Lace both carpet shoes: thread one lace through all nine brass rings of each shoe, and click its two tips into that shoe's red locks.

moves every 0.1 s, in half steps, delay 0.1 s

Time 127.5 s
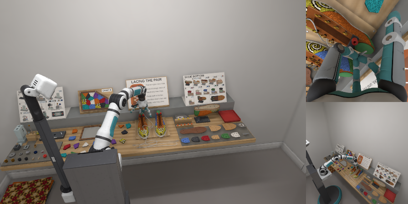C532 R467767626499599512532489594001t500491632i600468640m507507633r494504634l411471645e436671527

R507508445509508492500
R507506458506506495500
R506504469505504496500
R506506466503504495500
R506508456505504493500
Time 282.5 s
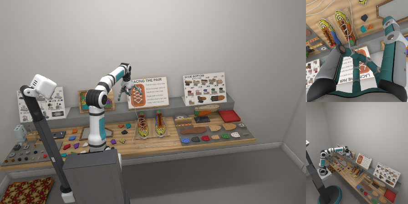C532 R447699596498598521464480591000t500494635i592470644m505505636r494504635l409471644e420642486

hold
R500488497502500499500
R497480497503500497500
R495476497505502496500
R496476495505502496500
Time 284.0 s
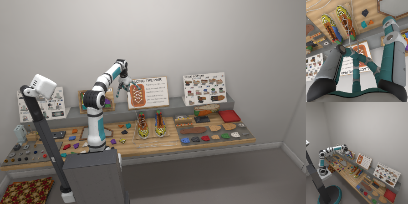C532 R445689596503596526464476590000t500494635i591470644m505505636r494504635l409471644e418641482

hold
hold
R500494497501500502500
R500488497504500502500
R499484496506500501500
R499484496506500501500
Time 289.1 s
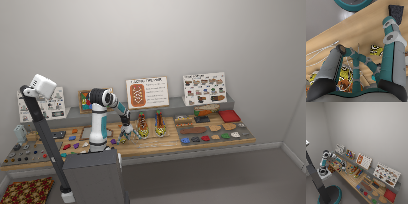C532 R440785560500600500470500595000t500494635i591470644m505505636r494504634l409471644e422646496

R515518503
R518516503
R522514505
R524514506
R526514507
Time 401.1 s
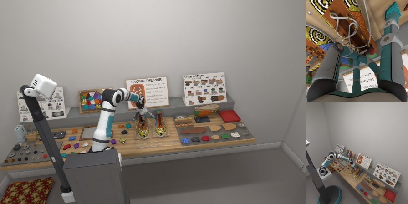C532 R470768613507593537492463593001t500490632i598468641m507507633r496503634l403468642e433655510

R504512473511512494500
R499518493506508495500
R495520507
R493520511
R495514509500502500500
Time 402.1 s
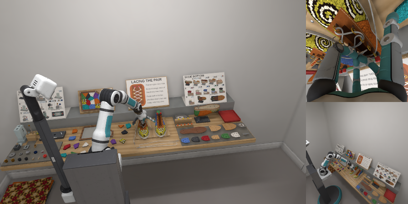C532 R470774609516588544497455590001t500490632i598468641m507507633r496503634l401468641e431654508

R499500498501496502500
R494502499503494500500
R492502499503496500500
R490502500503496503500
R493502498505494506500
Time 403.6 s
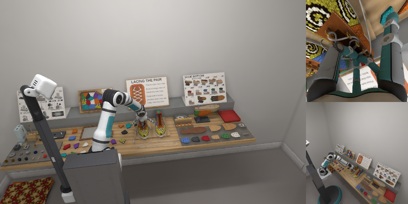C532 R467776611495582557491443582001t500490632i598468641m507507633r496503634l401468640e436655508

R499500498506494508500
R499500498506492508500
R497500500506492508500
R496500498506494508500
R496500498508494509500
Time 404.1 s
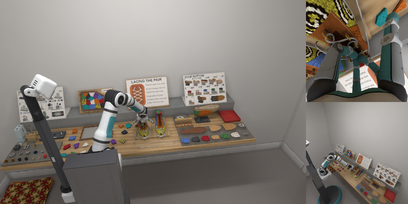C532 R466776611486578561490438578001t500490632i598468641m507507633r496503634l401468640e439656509

R496500498506494511500
R496498498505494509500
R494498499506494508500
R493500498506494508500
hold
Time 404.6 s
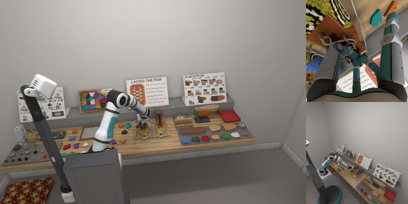C532 R464776611476573564491433574001t500490632i598468641m507507633r496503634l401468640e442658510

Rm496497497r504498497
Rt500501499i504499497m497498498r503499498l498499498
Ri506498496l496499497
Ri504499497
Rt500500499i504499497m498499499r501501499l493498495
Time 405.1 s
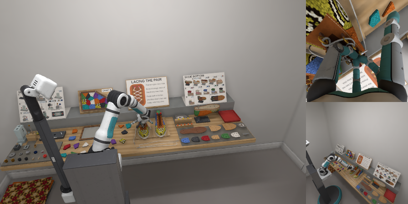C532 R464776611476573564492433574001t500489632i600467640m506507633r495503634l401468641e442658510

Rt500498500i510497492m500502499r498506498
Rt500497501m502504500r496509500l490497491
Rt500497501r497508499
Rl493498494
R502496499i504499496r499502499
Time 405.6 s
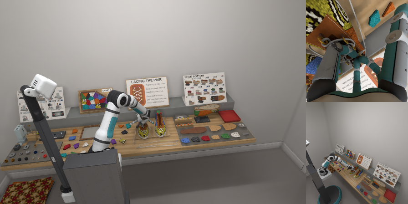C532 R464776611476573564492433574012t500486633i609464633m508511633r492512633l393465634e442658510

R500486497499500498500t500499500l494498495
R497474497498500494500i503499497
R495472497494502487500i504499496
R493476495489504481500i504499496
R492480496485504473500
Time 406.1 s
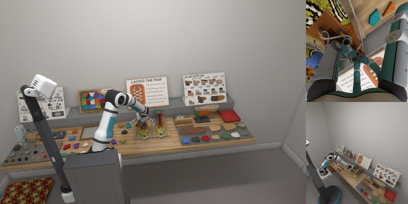C532 R464772611483578561487437577013t500485633i610464632m508511633r491512632l389464631e437654507

R490484498484504469500i502499498
R490490498487504469500
R493494498490502472500
R494494499491502476500i504499496
R494496499491502479500
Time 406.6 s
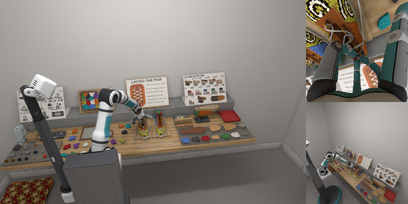C532 R462769611506586551474451584014t500485633i610464632m508511633r491512632l389464631e429651505

R496498498490502482500
R494498499489500481500
R494498499491500479500
R493500498491500479500
R490500498488500476500
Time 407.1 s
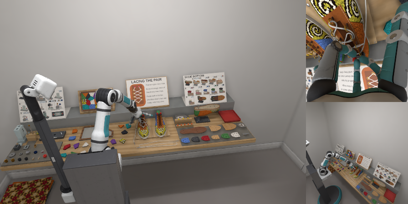C532 R461770611521587544467464587014t500485633i611464631m508511633r491512632l389464631e425651506

R489500499486500470500
R488500502486500467500
R487502500485500466500
R484504500482498466500
R483504501484498469500
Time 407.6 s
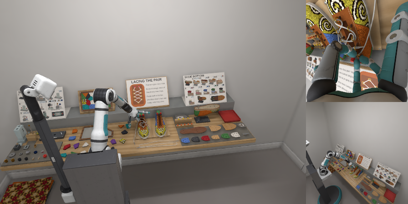C532 R458770611544584533460486590014t500485633i611464631m508511633r491512632l389464631e420653511

R487506500489498478500
R493504498495498488500
R497502497
R500500497
hold
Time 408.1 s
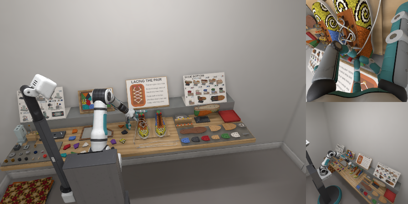C532 R456771611554579528457498590014t500485633i611464631m508511633r491512632l389464631e416656515

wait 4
R502498499
hold
hold
R503500497506508498500
R503502497513516494500
R500504497521522491500
R499504496528526490500
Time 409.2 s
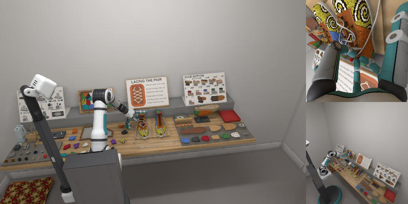C532 R456772611559576529464493593014t500485633i611464631m508511633r491512632l389464631e415657517

R499506496531528490500
R502506496532528489500
R502504499532528489500
R502506499534526490500
R502506499534526490500
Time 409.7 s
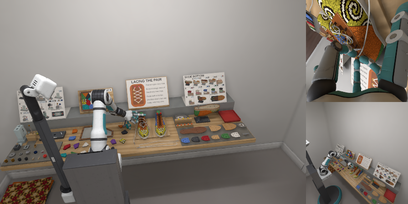C532 R457773611572562531485471594014t500485633i611464631m508511633r491512632l389464631e412660521

R502506496534524490500
R502504496532522492500
R503506497528518493500
R508510501516510494500
R514514501506504498500
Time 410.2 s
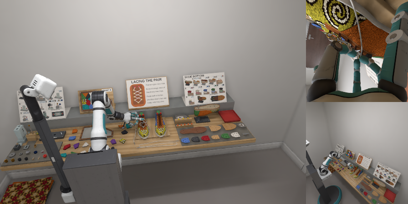C532 R457775611583546530501444583014t500485633i611464631m508511633r491512632l389464631e409667528

R516514500503502500500
R511510501t500502500i502499498m499498499r501499500
R506506501t500505500m497495499r503496500
Rt500505500
Rt500505500m497496500r502496501
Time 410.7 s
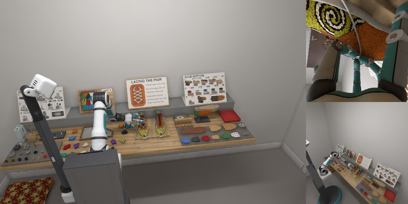C532 R460778611584545530501442582010t500487633i611464631m507510633r492511632l389464631e410669529

Rm496496501r503496501
Rt500502499m498499499r501499499
Rt500504497i500500499m497497496r503497497l500500499
Rt500507495i497501503m495495494r504495495l503501503
Rt500507495i494502505l506502505
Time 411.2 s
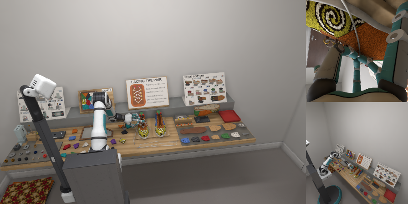C532 R459778611584545530501442582004t500490633i610464632m506507633r493509633l390464632e410669530

Ri494502505l506502505
Ri494502504l506502505
Ri494502504l506502504
hold
Ri493502504
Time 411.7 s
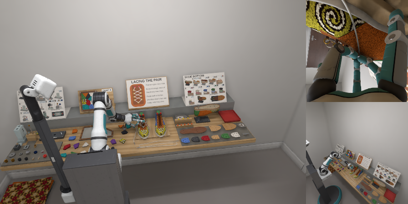C532 R459778611584545530501443582004t500491633i600467639m506507633r493509633l400468640e410669530

R494500499
R486500501i494502504
R481496503502500499500t500506496i495502503r504495496
R483488501m496496497r503495497
R489476499500500503500i499500500
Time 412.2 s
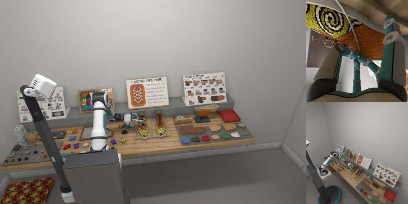C532 R456778612584544530501442582003t500491633i593470644m506507633r493509633l405469643e408669530

R493464498499500508500t500505496l495498496
R493460495498500517500i499500500
R492458494499500527500
R491450492499500537500
R490440490500504547500
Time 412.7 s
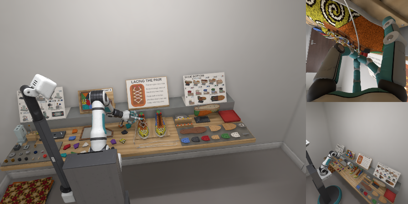C532 R453769611576557530510444582003t500491634i591470644m506507634r493509634l405469643e410659519

R491424495506514555500t500506495i499500500m496496495r504495495
R492410499515524555500t500507495m496495495
R495400504525538555500l495499497
R499392506532550551500r504494495
R504390507538558546500i500500501
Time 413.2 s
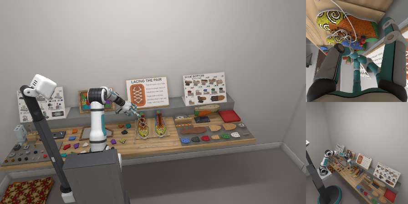C532 R450750611551582528547447571003t500491634i589471645m506507633r493509634l404469643e415649504

R502390506540562539500
R501392507545564530500
R499394506551566520500
R498402504554564512500
R498412504555560507500i501500499
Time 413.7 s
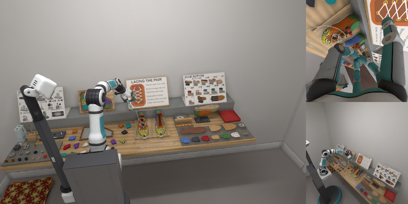C532 R450721613542583538587452508003t500491634i590471645m506506633r493509634l400468640e415644491

R498426504551552505500
R500438503544544506500
R500454500534532503500i499500500
R500468500524520501500
R502482499514510501500
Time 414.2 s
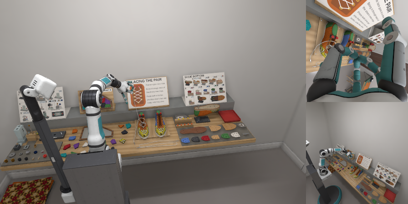C532 R450701615558566548580467450003t500491634i590471645m506506633r493509634l400468640e413641484

Rt500506495m496496497r504495496
Rm497497497
Ri501500500
hold
Rt500505496
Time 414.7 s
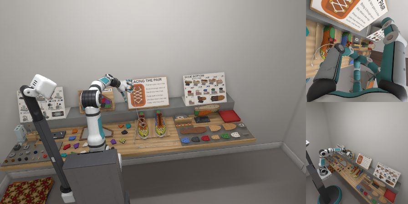C532 R450700615559564549579469446003t500491634i590471645m506507634r493509634l400468640e413641484

hold
R502506499499502506500
R503518503499504514500
R505532506498508525500
R505544509497510537500
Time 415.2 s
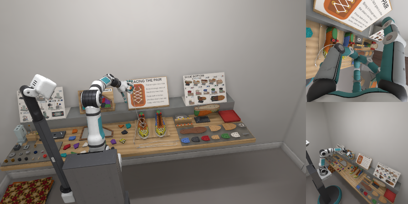C532 R450704616554570547579477444003t500491634i590471645m506507634r493509634l400468640e413642487

R505554512494516546500
R506568513491524555500
R508576516486532558500
R508582519482536559500t500506495m496496496
R510590525478538558500t500507494r504494495
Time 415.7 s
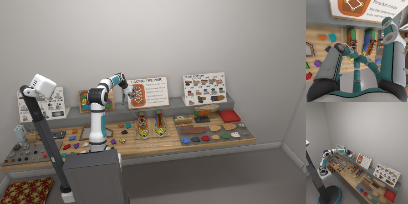C532 R450723620522593529567507426003t500491634i590471645m506507634r493509634l400468640e420649503

R517596530478538552500i499500500
R522598536482534544500
R525596539488526536500
R528594540491520530500
R529588538495514525500
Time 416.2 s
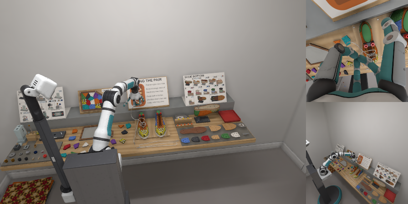C532 R454747629492599512540515410003t500491633i589471645m506507634r493509634l400468640e430664523

R529580535497510515500t500505496m497497497r503495496
R527568530499506508500t500506496r504495496
R525554521t500506495m496496496
R523544512
R522536505t500505496m497497497r503495496
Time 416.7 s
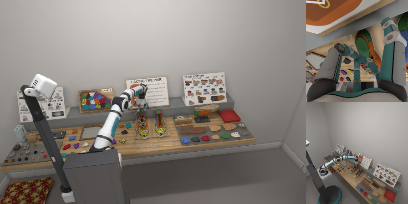C532 R462768637482598510533516407003t500491634i589471645m506507634r493509634l400468640e439686537

R523530502i501500500
R518520500
R516512500t500504497r503496497
Rt500502499m499499499r501499499
Rt500499500i499500500m500501500r500501500
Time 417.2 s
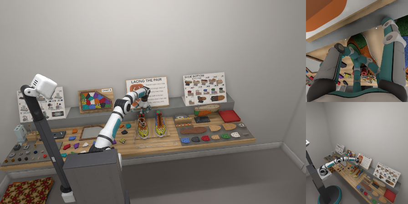C532 R467773638482598511533516407004t500491634i590470645m506507634r493509634l400468640e442690538

hold
Rt500499500m500501500r499501500
Rt500499500m500501500
Rt500497500m501502500r498502500
Rt500495499i505499498m503504499r498503499l496499497
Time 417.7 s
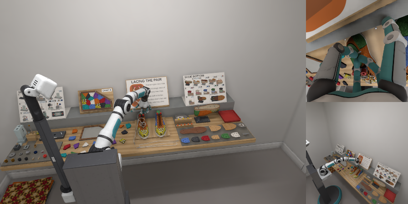C532 R467773638482598511533516407007t500489634i590470644m507508634r492511634l400468640e442690538

Ri516496491m502503499r499501499l492497494
Rt500498499i514497492m501502499r500500499
Ri515496489l495498496
R502488496i510497492l496499497
R503478495i507497494l496499497
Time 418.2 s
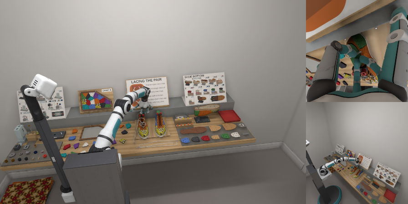C532 R467773638482598511533516407014t500485633i609465633m509512633r491512633l394466635e442690538

R499478496497506497500l496499496
R495488497495512494500i501499499l496498496
R487496497491520489500l496498496
R482500497487528485500
R478502495485534482500
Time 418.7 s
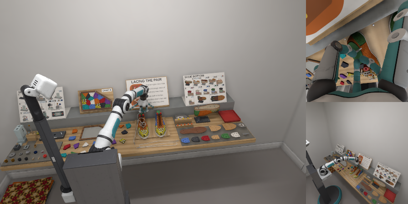C532 R465770638490599506520508402014t500485633i612463630m509512633r491512633l388463630e439689538

R478504495486534480500l499500499
R482504497490528482500
R487502497493520488500
R493500498496510493500
R497500497
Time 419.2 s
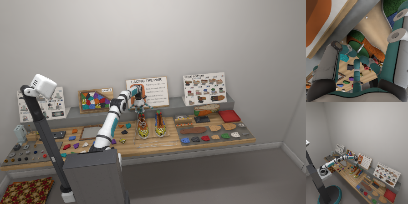C532 R461771637504600498498499400014t500485633i612463630m509512633r491512633l388463629e434690541

R500498497500500500500
hold
R500498497
hold
hold
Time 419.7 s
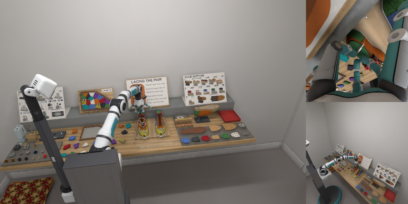C532 R461771637504600498498498400014t500485633i612463630m509512633r491512633l387463629e433690541

hold
R504502499503494503500
R507506499502490506500
R507510499502490506500
R503512500502492506500
R502512499
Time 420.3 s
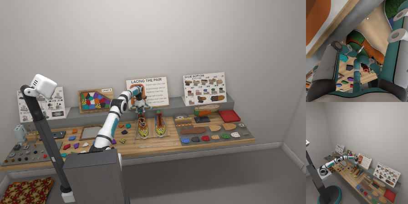C532 R462773637501600500503500400014t500485633i612463630m509512633r491512633l387463629e435691541

R500512497
hold
R499504498
Rt500502500m499499501r502499500
Rt500505500m497497501r503496500
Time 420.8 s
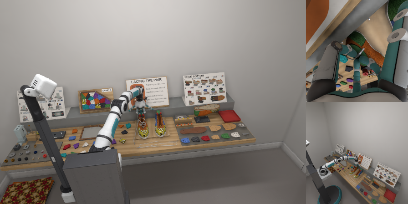C532 R463775638499600500505500400013t500485633i612463630m508511632r491512633l387463629e435693541

Rt500505500r503496500
Rt500505500m497497501r503496500
Rt500505500m497497501r504496500
Rt500500499m500501501r504496501
Rt500499499m500501500r505495502
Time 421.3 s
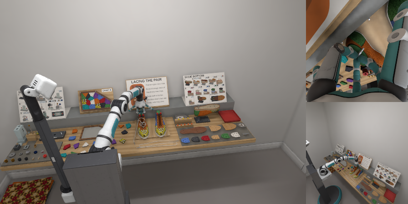C532 R463775638500600500505500400004t500491634i612463630m506508633r493508633l387463629e435693541

Rr505494500
Rr505495500
Rt500501499m498500499r502500499
Rt500504498m497498498r502500498l502501502
Rt500505497i497501503m496497497r503499497l505502505
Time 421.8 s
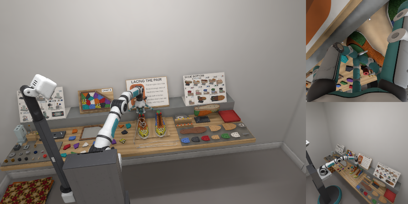C532 R462775638500600500505500400002t500489633i612463630m508508633r496502634l387463629e435693541

R500502497i494502505l506502505
R502494496t500504497i493503506l506502505
R502484496i494502505l506502505
R500476497i494502505r504497497l506502505
R497472497i494502504l506502504
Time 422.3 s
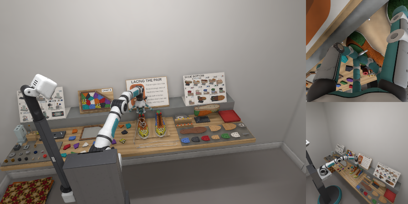C532 R463773638499600500505500400001t500490633i605466636m507508633r496503633l395466636e435692541

R499472498i495502504l506502504
R500476497i497501502l505501503
R500486497i496501502l506502503
Ri499500501
Ri498501501l505501502
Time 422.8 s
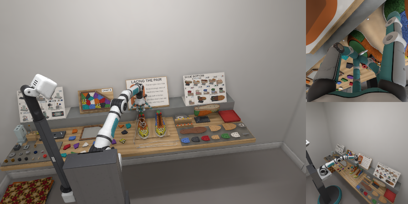C532 R463768638499600500505500400001t500490633i597468641m507508633r496503633l405469642e435690540

Ri497501502l505502502
Ri498501501
Ri498501501
Rl501500501
R497496497i498500501
Ri498500501
hold
R500500497
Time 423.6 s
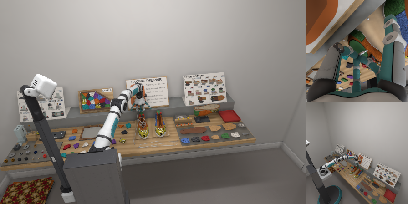C532 R462768638499600500505500400001t500490633i594469643m507508633r496503633l410471645e435690540

Ri499501500
R501494494501498502500
R500484487501496502500i498501501
R500482474504490505500i497501501
R500488456506482508500
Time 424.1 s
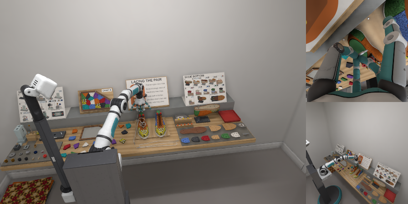C532 R462767637499600501507501400001t500490633i592470644m507508633r496503633l411471645e435688539

R501494442509478511500
R501496442507478512500
R500498450506482511500
R499500464506486508500
R498498463506484508500
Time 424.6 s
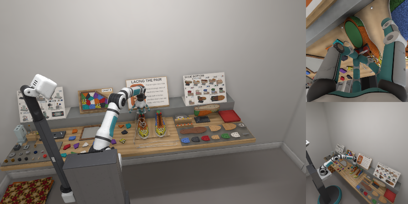C532 R462766624489599506524509403001t500490633i589471645m507508633r496503633l411471645e436673529

R500498450508480509500
R501500445509478511500
R502500449510480510500
R502506467508484506500
R501514489504490505500
